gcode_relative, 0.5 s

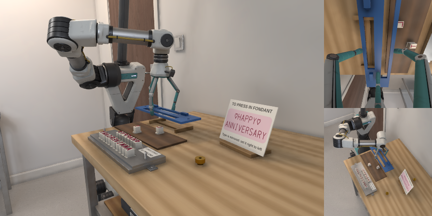R 475 -7 80, -14 0 -99, -46 -88 7, 102, tips 0 -59 199, 51 31 199, -46 27 200. Camera 1302 -501 268, -84 52 -19, 53 85 -4

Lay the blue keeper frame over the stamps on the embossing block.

G91 G1 X49.0 Y-104.2 Z1.1 A0.0 B0.0 C0.0 S86.9
